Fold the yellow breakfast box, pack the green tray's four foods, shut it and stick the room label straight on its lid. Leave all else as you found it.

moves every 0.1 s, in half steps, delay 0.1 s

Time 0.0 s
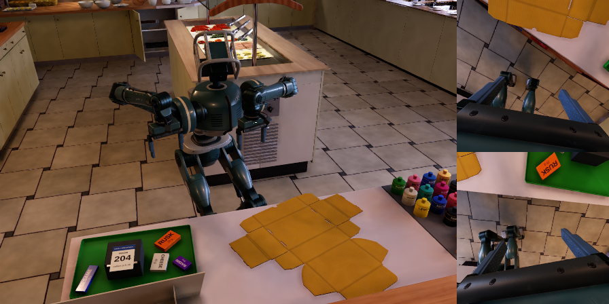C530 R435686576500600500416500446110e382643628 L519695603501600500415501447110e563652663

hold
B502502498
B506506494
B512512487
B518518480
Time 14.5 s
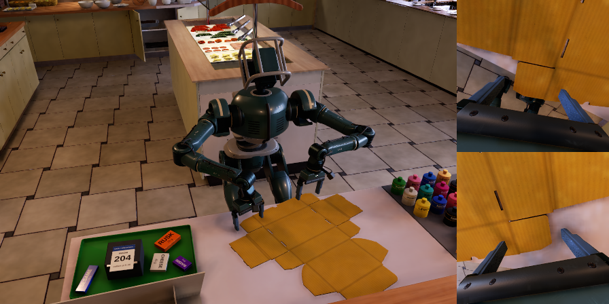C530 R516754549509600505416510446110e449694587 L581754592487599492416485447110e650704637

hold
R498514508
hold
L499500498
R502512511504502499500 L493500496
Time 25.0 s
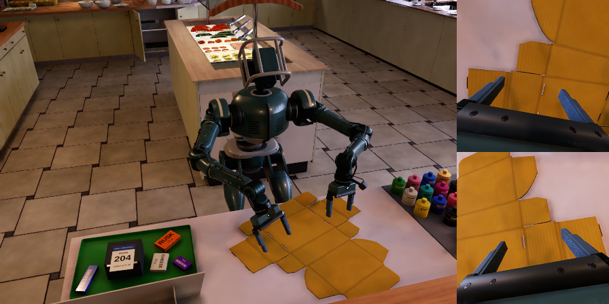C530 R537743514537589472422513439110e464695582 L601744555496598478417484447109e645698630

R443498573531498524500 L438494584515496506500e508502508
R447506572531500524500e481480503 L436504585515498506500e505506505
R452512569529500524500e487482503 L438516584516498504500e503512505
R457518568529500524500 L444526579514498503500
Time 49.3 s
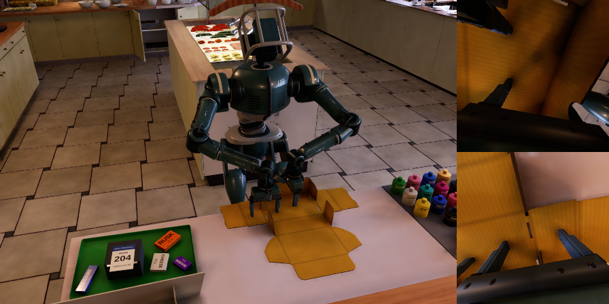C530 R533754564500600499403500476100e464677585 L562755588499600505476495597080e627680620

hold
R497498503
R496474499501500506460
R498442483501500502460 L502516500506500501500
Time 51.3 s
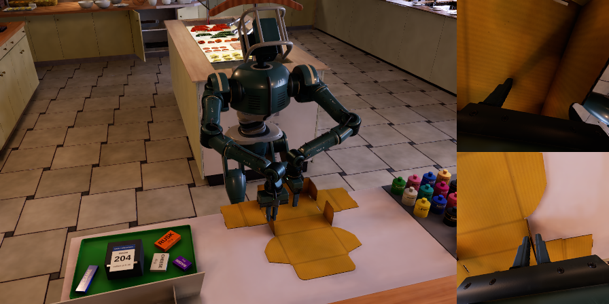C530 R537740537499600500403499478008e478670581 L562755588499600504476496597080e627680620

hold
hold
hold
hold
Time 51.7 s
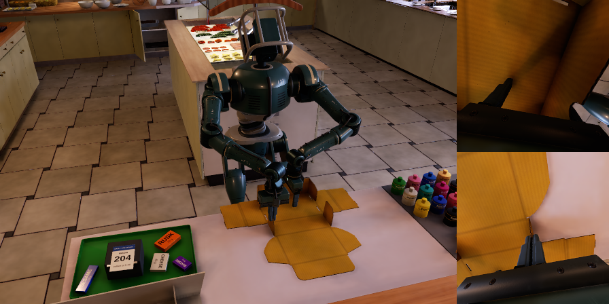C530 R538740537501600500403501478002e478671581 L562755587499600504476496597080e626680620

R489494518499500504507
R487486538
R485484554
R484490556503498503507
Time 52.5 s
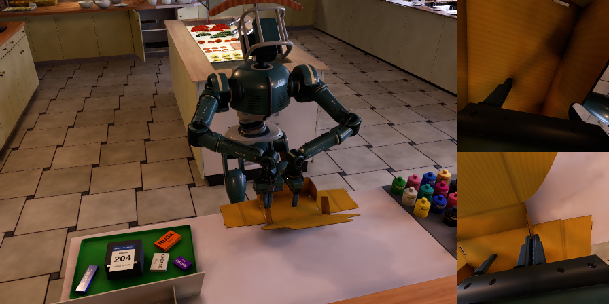C530 R534736553500600498402500478004e466669582 L562755587498600504477496597080e627680620

R485536554e482512506
R486542548
R489550536507500504500
R489560526515500506500
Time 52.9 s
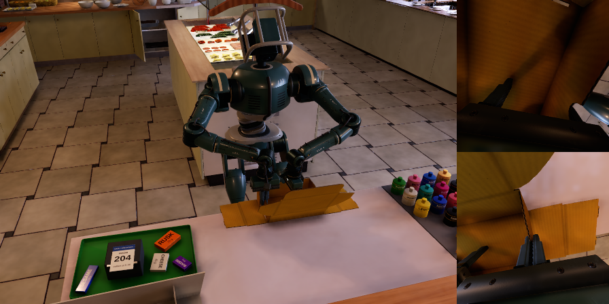C530 R531743565500600501403500477003e461672584 L562755587498600504477496597080e626680620

R492564515519500507500
R492564506521500507500
R494546501515500508500
hold
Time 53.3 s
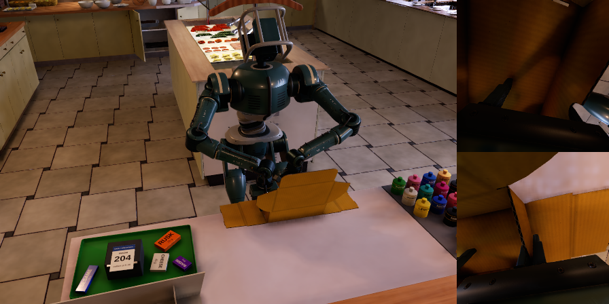C530 R531752567498599513403501477003e464677585 L562755587498600504477496597080e626680620

hold
hold
R497512497501500504529
hold
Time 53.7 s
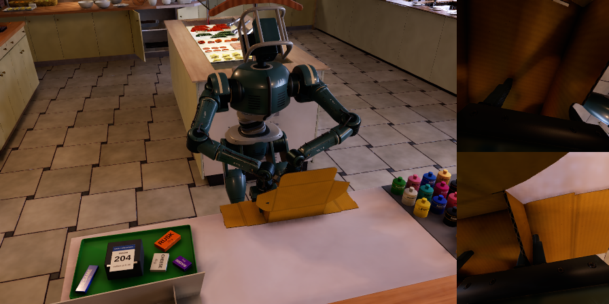C530 R531753567498599513403501477003e464677585 L562755587498600504477496597080e626680620

hold
hold
hold
hold
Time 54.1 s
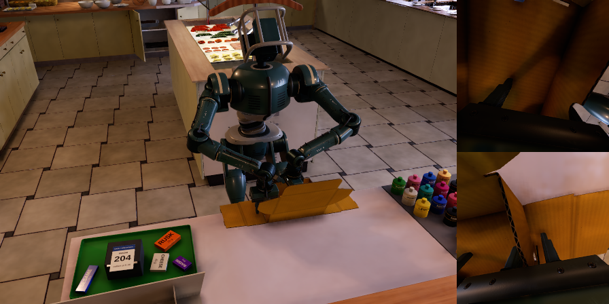C530 R530753566497599513403500478032e465677585 L562755587498600504477496597080e627680620

R494506509507500504500
R488506524517502506500 L503514503510498502500
R485504535525504506500 L503514503512498503500
R486506542527502507500 L504514501514500501500
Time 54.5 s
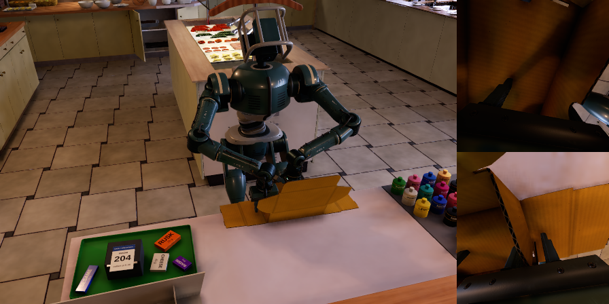C530 R529752570495598521402499479032e465678585 L562755587497600505476494597080e626680620

R487508544525502506500 L504514501
R487510544525502506500e504508501 L504514501
R488508542527502507500
R488508542529500507500
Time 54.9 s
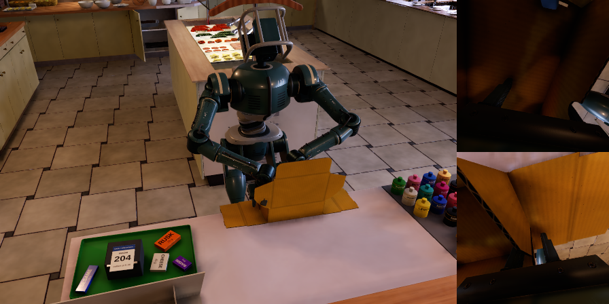C530 R527752579491593536402499479032e465679585 L562755587498600507477493597081e626680620

R492508533523500506468
R495508519
R497512514510500502500
hold
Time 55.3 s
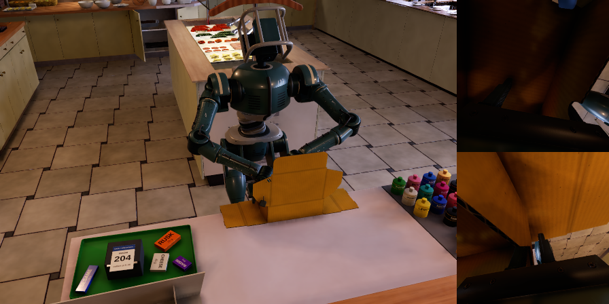C530 R526752583490590543402499479018e465680585 L562755587498600507477493597081e626680620

hold
hold
hold
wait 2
R484516504
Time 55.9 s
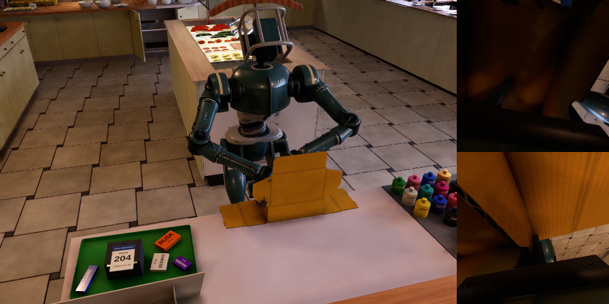C530 R527752583492589544402501480002e465680585 L562755587498600507477493597081e626680620

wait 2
L504472507506500499500e509480498
L503426511502500499500e519458497
L500396508494502499500e525444498
L507398506490502500500e526446502
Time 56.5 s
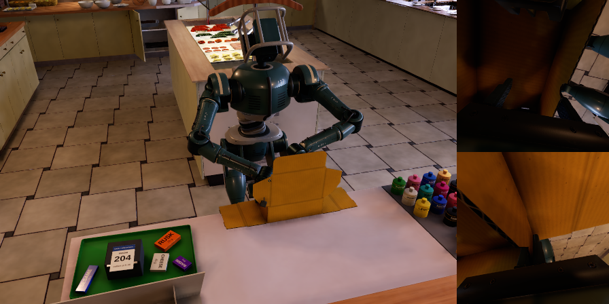C530 R527752583491589544402501479002e465680585 L562745589498600506477494597080e628676619

L526426504498488501500
L543458509507474506500
L551484510512466509500
L551494510512466509500
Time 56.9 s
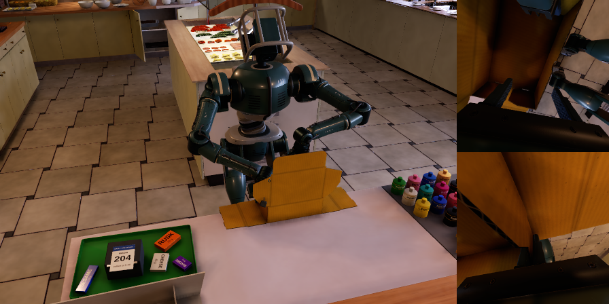C530 R527752583491589544402501479002e465680585 L569731590495600505466494594080e636668622

L549498510513466507500
L549498510515466508500
L549498510514466510500
L550498508514466510500
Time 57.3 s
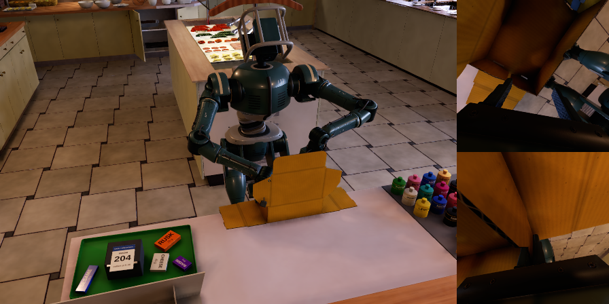C530 R527752583491589544402501479002e465680585 L580730593487598513444482581080e645669630

L550498508514466510500
L550498508512466509500
L549496510512468509500e531492541
L549498510512468509460
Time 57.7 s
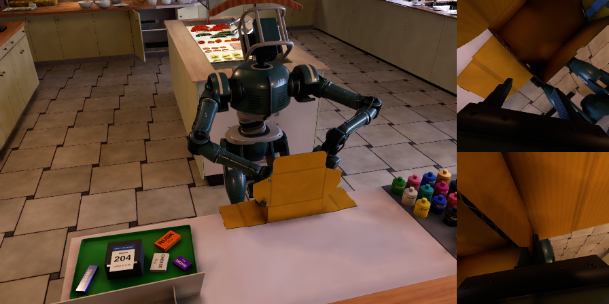C530 R527752583491589544402501479002e465680585 L590729595476596517427471562080e653669640

L543502510510466511460
L534510514505466512460
L529512517503466513460
L529512517503466515460
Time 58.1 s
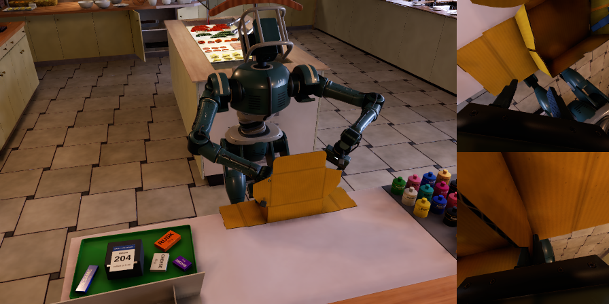C530 R527752583491589544402501479002e465680585 L599730598464592515417461540056e659669650

L531512516503466515460
L531512516503466513460
L531510516501466513466
L531510516501466515500
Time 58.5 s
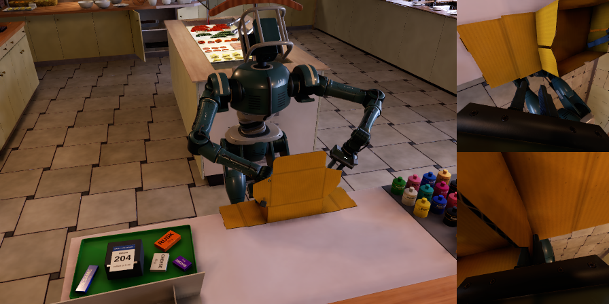C530 R527752583491589544402501479002e465680585 L605732602452587506414451518020e664669663

L531512516503466515500
L532512514503466513500
L534510514503466513500
L534512514501468515500
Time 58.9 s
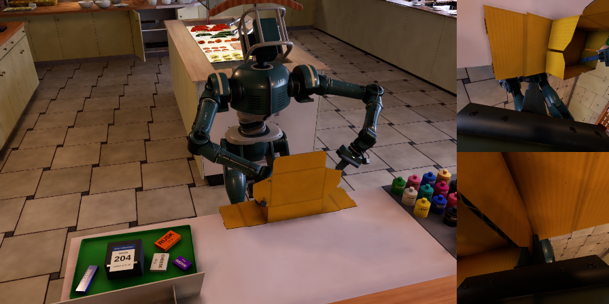C530 R527752583491589544402501479002e465680585 L612734605443582493418443495000e667668676

L533516516500468516500
L533520516498468516500
L533526518496468517500
L532532520493470519500
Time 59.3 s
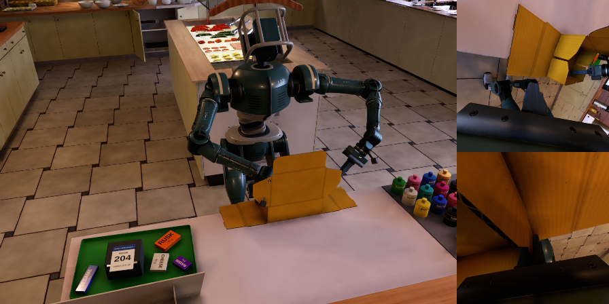C530 R527752583491589544402501479002e465680585 L619738609437574478429433477000e668666687

L534536521491470520500
L533538518489472518500
L526532512492478515500
L517526506495484511500
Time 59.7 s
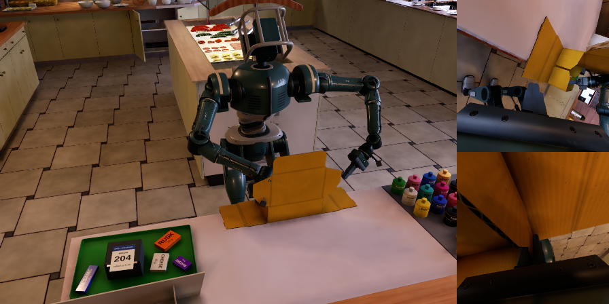C530 R527752583491589544402501479002e465680585 L626746613434563460446422468000e668664694

L512522503496488509500
L508522502494488507500
L509522498494490507500
L504524493494492507500
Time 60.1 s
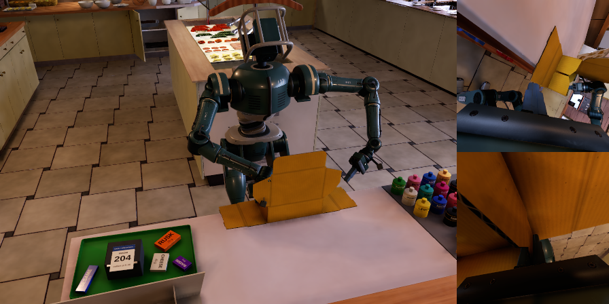C530 R527752583491589544402501479002e465680585 L629751614434556450455417467000e667666695

L500528490496492507500
L500530490496494507500
L501530486494494507500
L499530487494494507500
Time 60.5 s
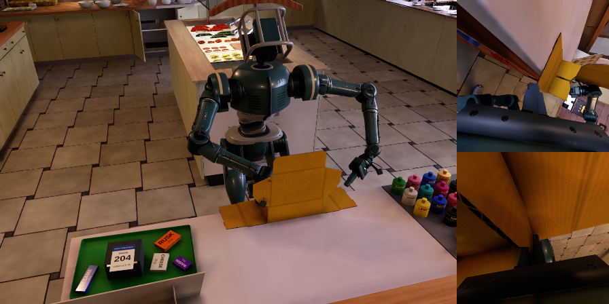C530 R527752583491589544402501479002e465680585 L629757612434550444461413468000e665676696

L498528489494494507500
L500518492497496503500
hold
L500500498
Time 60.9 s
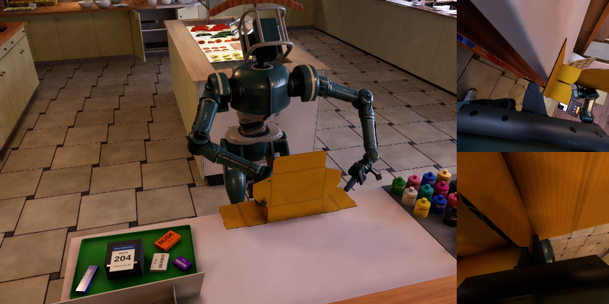C530 R527752583491589544402501479002e465680585 L629761610434547441465412469000e663682696

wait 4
L500500500
hold
hold
hold
L470500487500496500500e492518508
L444496476500494500500e489524512
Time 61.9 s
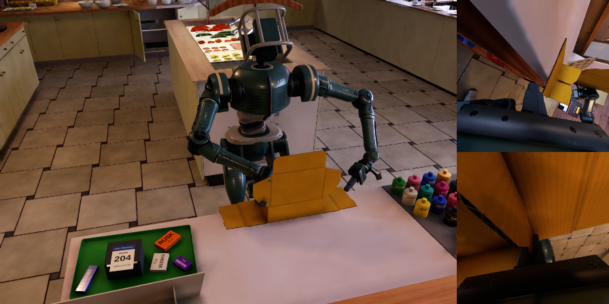C530 R527752583491589544402501479002e465680585 L629761610434547441465412469000e663683697

L444478478502494500500e493512511
L461454482e503488511
L470438489e507474512
L467432492e508470508
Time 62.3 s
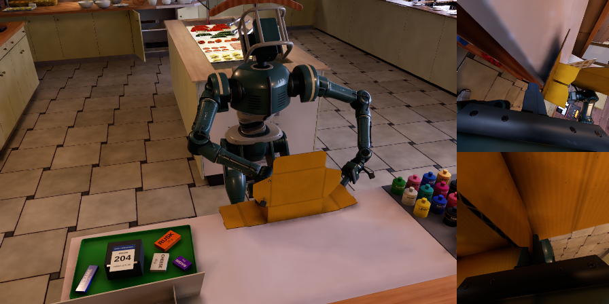C530 R526752583491589544402501479002e465680585 L620756606437547439466412467000e662683699

L459434490500506502500e510470502
L451440488500512502500e509480490
L442446486500518502500
L438450485502522500500
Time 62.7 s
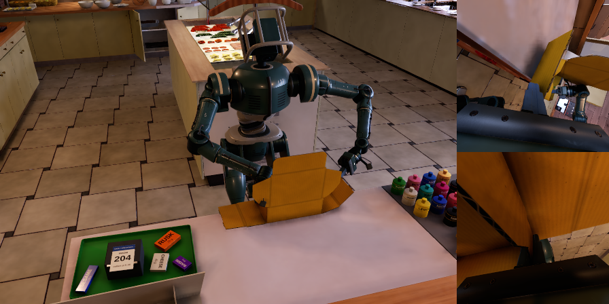C530 R526752583491590543402500479002e464680585 L612742605434547441465412469000e664677699

R495518505 L436458482504530499500
L437468480503534495538
L447486483503532495500
L454500485503530495500
